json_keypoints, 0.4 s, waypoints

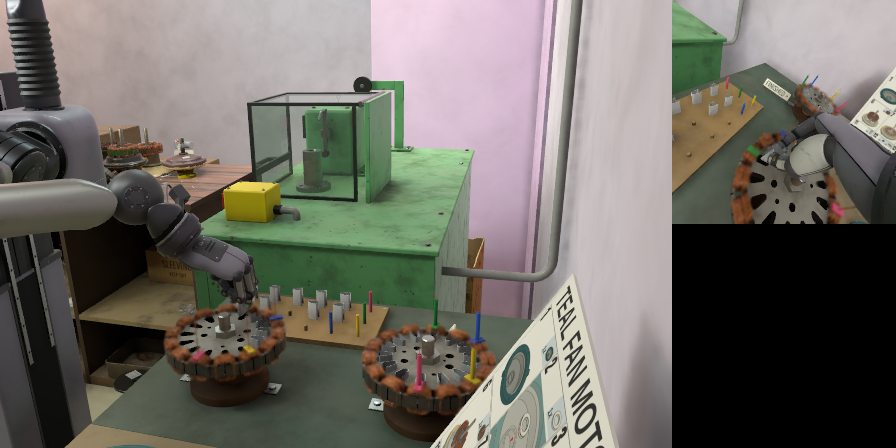R 474 -263 104, 5 34 -94, 99 -16 0, 1, tips 13 30 104, 13 50 105, 5 37 59, -8 35 53. Base. Camera 712 -982 449, -13 94 -31, 99 13 -3
{"arm": {"points": [467.2, -304.0, 217.1, 463.3, -261.5, 104.5, 483.8, -264.9, 104.4], "thumb": [12.6, 30.1, 104.2], "index": [13.1, 49.6, 105.4], "middle": [4.9, 37.1, 59.3], "ring": [-8.4, 34.6, 52.6]}, "base": [0.0, 0.0, 0.000]}

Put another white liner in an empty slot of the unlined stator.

{"arm": {"points": [450.7, -298.8, 214.1, 459.0, -258.8, 100.7, 479.2, -263.5, 102.5], "thumb": [12.7, 32.9, 103.7], "index": [13.6, 46.6, 105.5], "middle": [4.8, 36.9, 59.0], "ring": [-8.4, 33.6, 53.4]}, "base": [0.0, 1.0, -0.001]}
